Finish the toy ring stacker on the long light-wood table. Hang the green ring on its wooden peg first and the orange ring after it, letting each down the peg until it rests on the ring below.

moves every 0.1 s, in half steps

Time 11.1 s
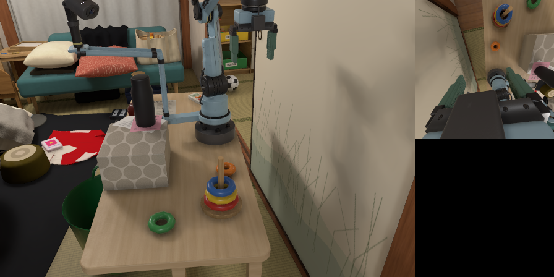C531 R530574478500600500402500480094

hold
R487508489
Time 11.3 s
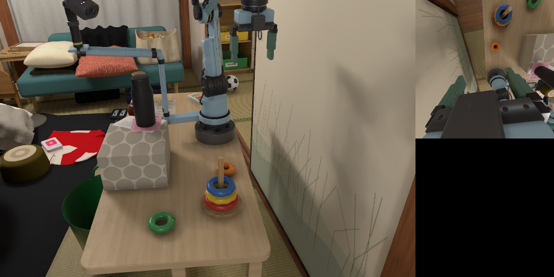C531 R530574478500600500402500480094

R467518468503502501500
R445532448505506502500
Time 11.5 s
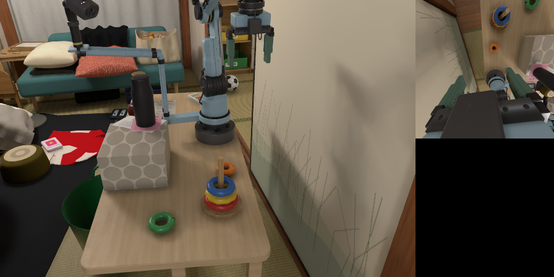C531 R526576474500600501402500481094

R430540433505508502500
R423544425505510502500
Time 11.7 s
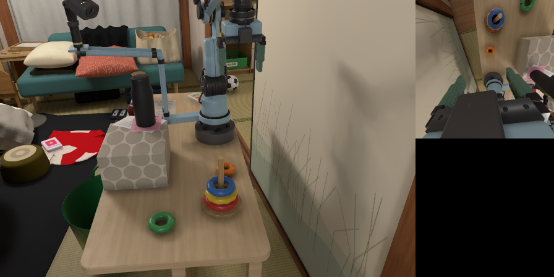C531 R519580467500600503401500484094

R421544425505510502500
R422544426507510501500
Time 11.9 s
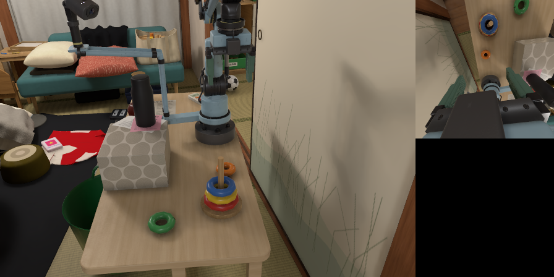C531 R511584460500600505401500488094

R422544426508510502500
R423546424508512502500
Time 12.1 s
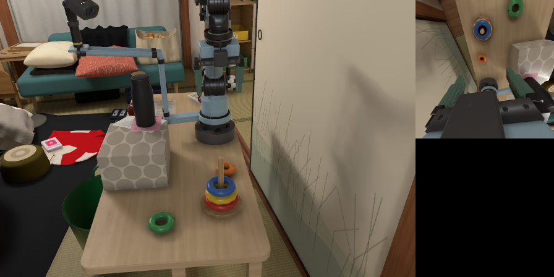C531 R504589453500600508400500491094

R423550425508512502500
R424552427510512501500
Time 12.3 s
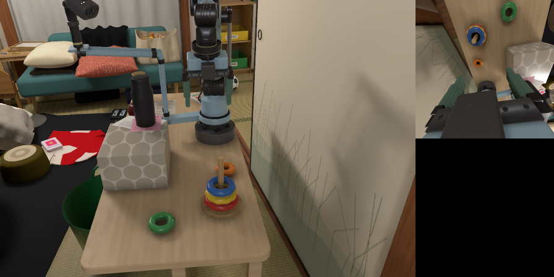C531 R496594446500599511400500495094

R425556429510512501500
R427560432507512501500
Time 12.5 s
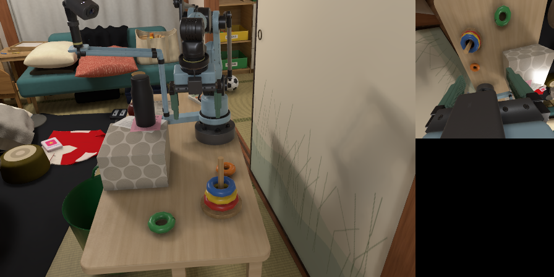C531 R489599439500599515400500499094

R430566433507512501500
R434570436507512501500
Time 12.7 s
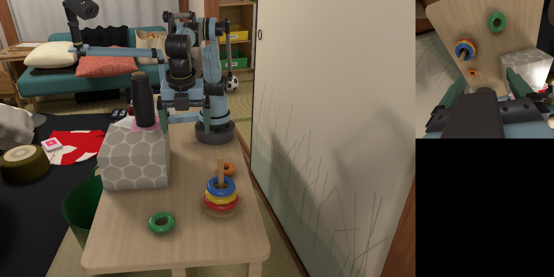C531 R484604434501599517400500502094

R437574438507510501500
R440582444507510501500
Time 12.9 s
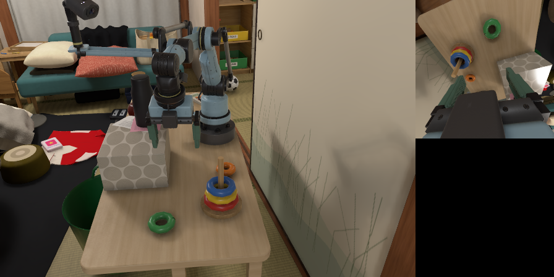C531 R476613427501598520400500507094

R444588446509510500500
R452594453507510501500
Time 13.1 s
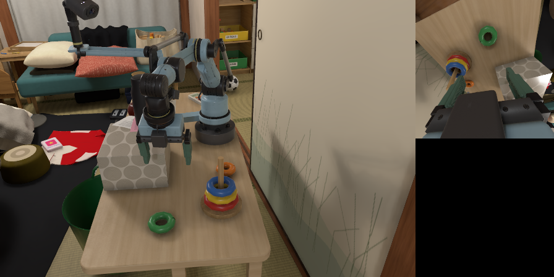C531 R471622422502597523401500510094

R458602459506508499500
R467606468504506500500
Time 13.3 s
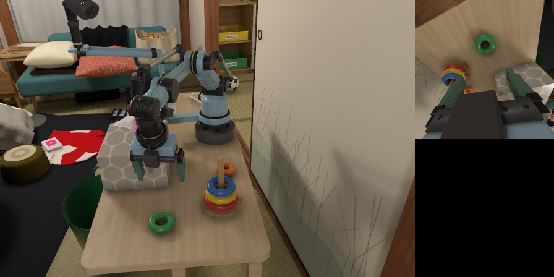C531 R467632418503597525401500513094

R475608475502504499500
R484598483
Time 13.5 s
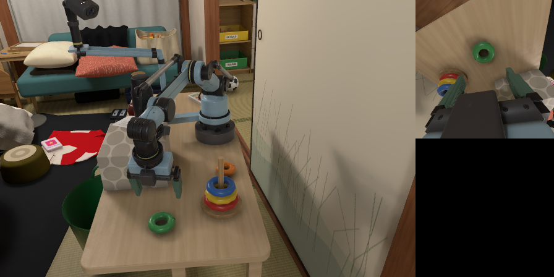C531 R465642416504597526401500514094

R491582491500502500500
R496552497
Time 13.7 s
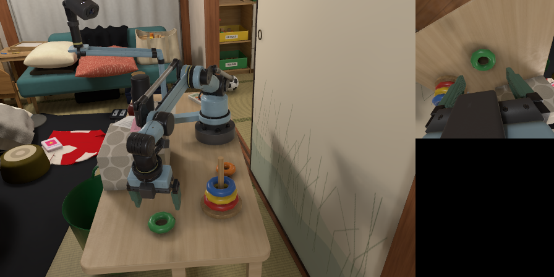C531 R464650415504597526401500515094

R499524498
hold
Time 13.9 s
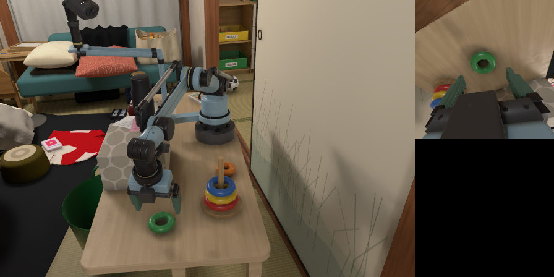C531 R464651415504597526401500515094

hold
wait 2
R499522503
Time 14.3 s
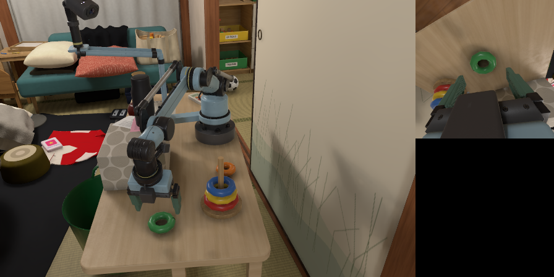C531 R464651415504597526401500515094

R500546504
R499560503
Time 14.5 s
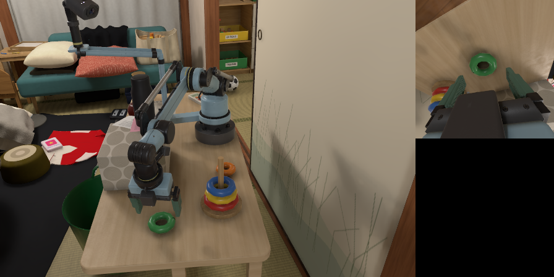C531 R464654415504597526401500515094

R500554500
R500544500
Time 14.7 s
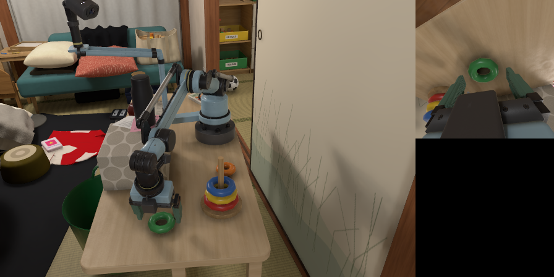C531 R464661415504597526401500515094

R500532500
hold
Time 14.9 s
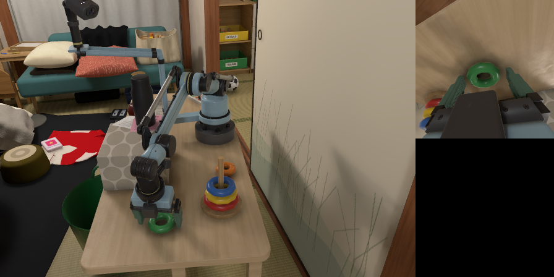C531 R464664416504597526401500515094

R500506500
hold
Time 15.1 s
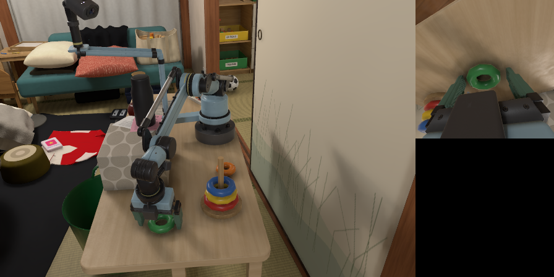C531 R464665416504597526401500515094

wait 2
R500500500500500500460
R500500500500500500460
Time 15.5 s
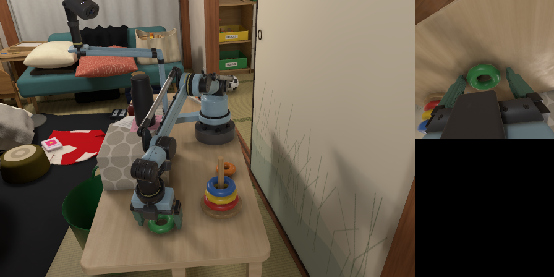C531 R464665416504597526401500515094

R500500500500500500460
R500500500500500500460
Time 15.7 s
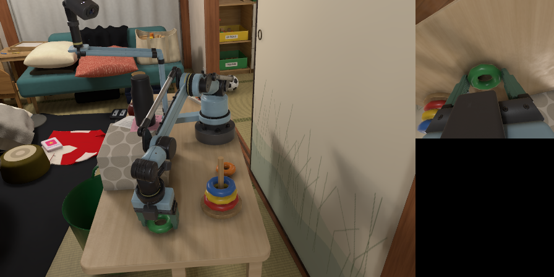C531 R464665416504597526401500515074

R500500500500500500460
R500500500500500500490
R500482500500500500490
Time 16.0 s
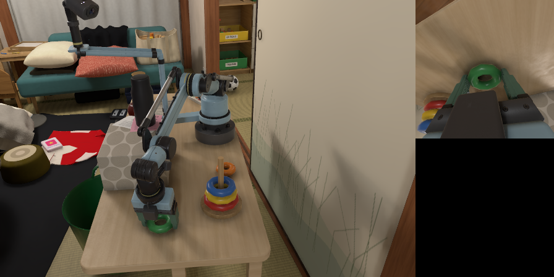C531 R464665416504597526401500515073

R503450501500500500490
R506418503
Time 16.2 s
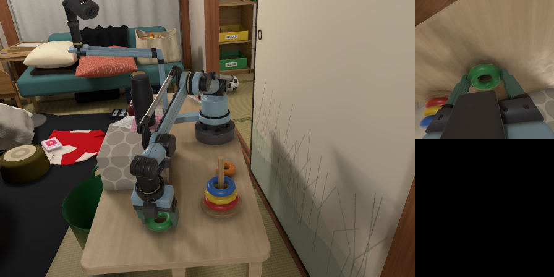C531 R464661416504597526401500515073

R514396506
R525386512
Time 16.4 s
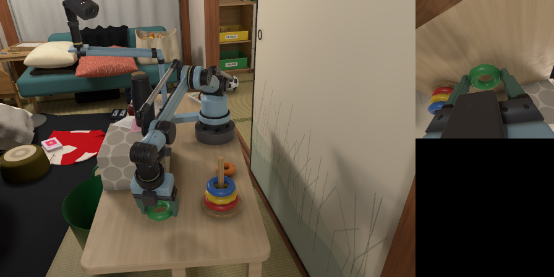C531 R465652416504597526401500515073

R539386518
R552396524
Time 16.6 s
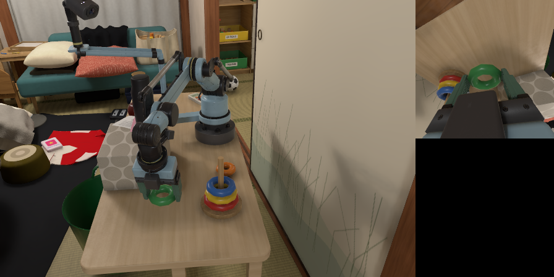C531 R468640418504597526401500515073

R569406531
R582422538
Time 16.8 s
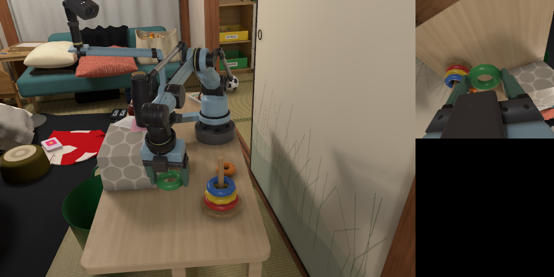C531 R475631420504597525401500515073

R593440543
R601458548
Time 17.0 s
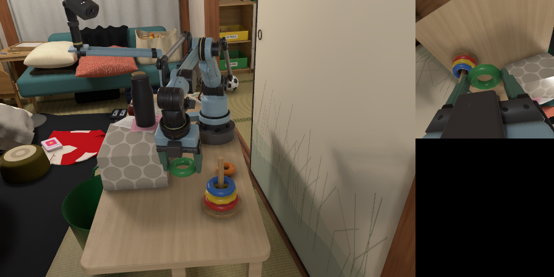C531 R481626423504597525401500515073

R603476549
R597488545
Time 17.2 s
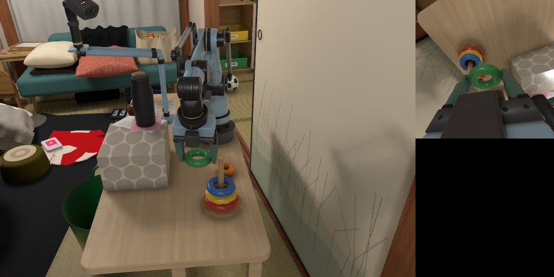C531 R493622429504597525401500515073

R581496536
R554500523
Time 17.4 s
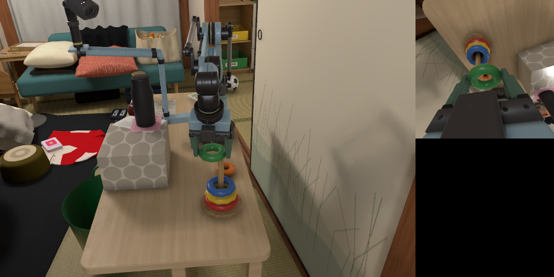C531 R502621433503597525401500515073

R527502513
hold
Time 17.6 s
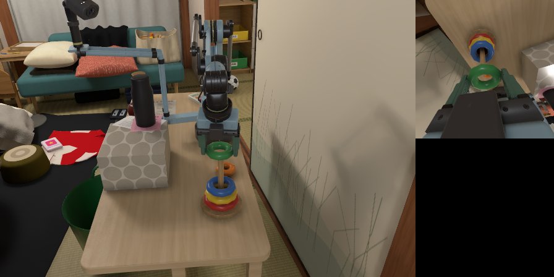C531 R505621434504597526401500515073

hold
hold
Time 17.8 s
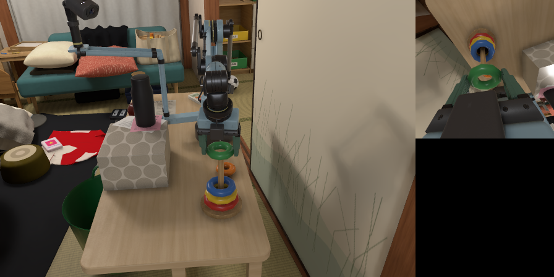C531 R505621435504597526401500515073

R499508498
R500518500
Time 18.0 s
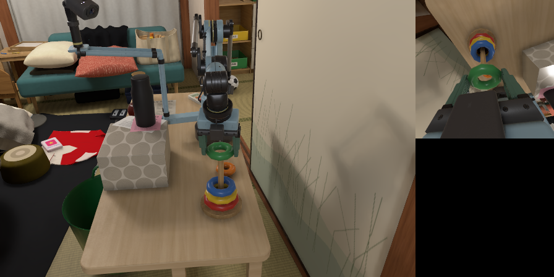C531 R505622435504597526401500515073

R502532499
R502546499
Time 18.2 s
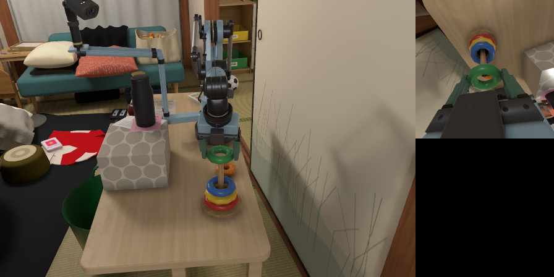C531 R505626435504597526401500515073

R500564500
R500578500
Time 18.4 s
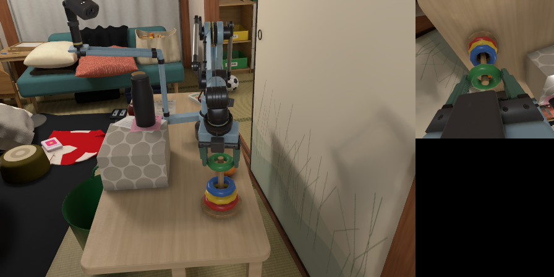C531 R505632435504597526401500515073

R500576500
R500566500
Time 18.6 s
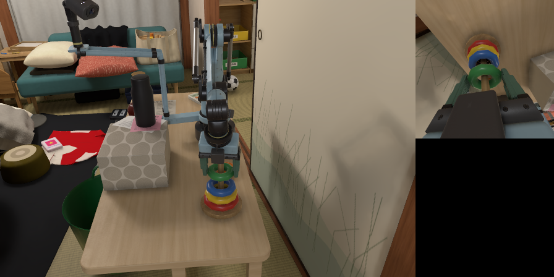C531 R505640435504597526401500515073

R500546500
R499532498
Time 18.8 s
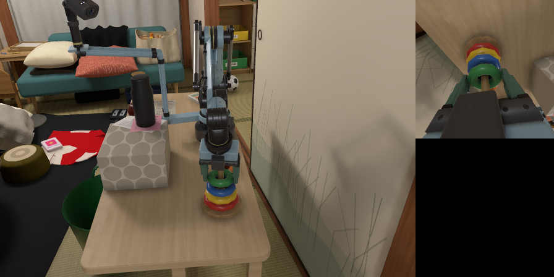C531 R505643435504597526401500515073

R499516498
hold
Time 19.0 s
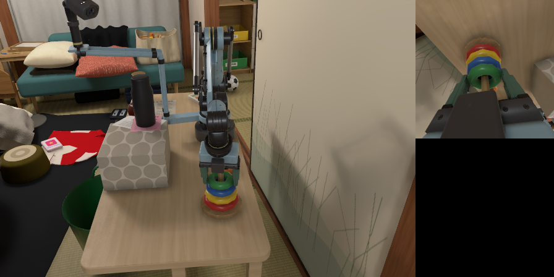C531 R505645434504597526401500515073

hold
R500502500500500500513
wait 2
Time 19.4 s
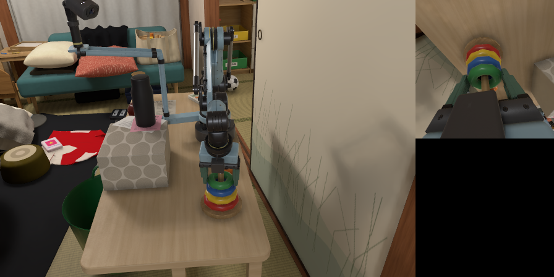C531 R505645434504597526401500515079

hold
hold
R500498500
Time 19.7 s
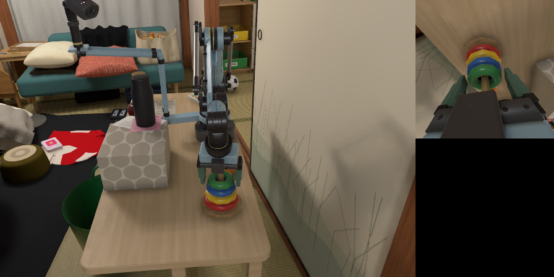C531 R505646434504597526401500515086

R500494500
R500468500
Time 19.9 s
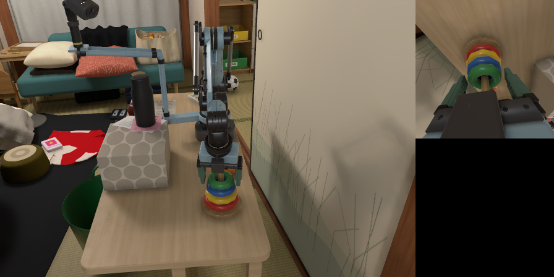C531 R505645434504597526401500515086

R500440500
R499412503
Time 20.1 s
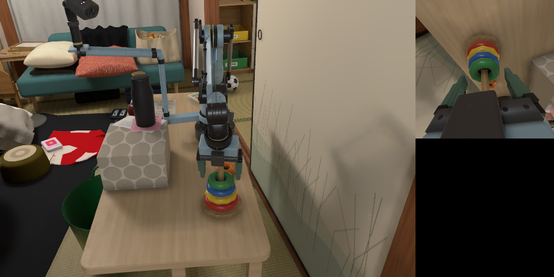C531 R505638434504597526401500515086

R500398509
R504398528
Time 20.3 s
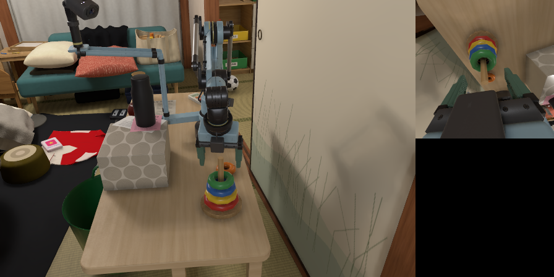C531 R505628435504597526401500515086

R508408553
R511436580500498500500
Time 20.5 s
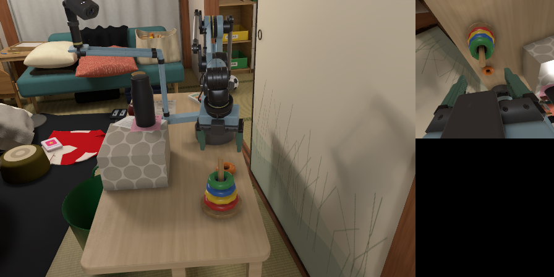C531 R506619441504597526401500515086

R513460600
R514486611
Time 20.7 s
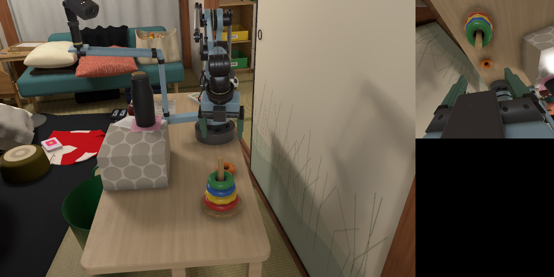C531 R508616451504597525401500514086

R516508610500498500500
R514538602
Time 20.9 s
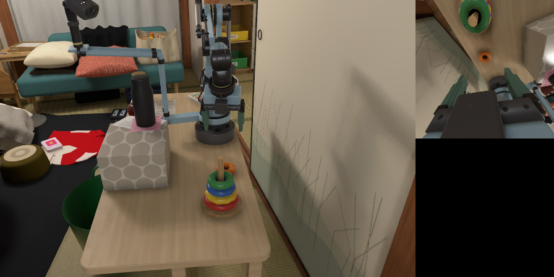C531 R509618462503597525401500513086

R512564586
R508586566503498501500
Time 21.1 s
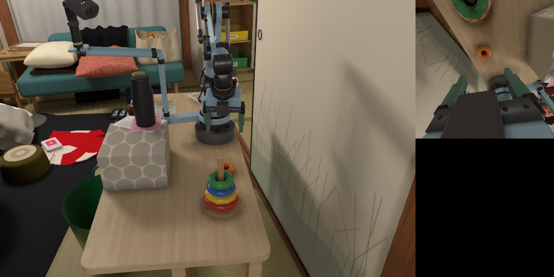C531 R510622468503597525401500513086

R505598547
R503604530
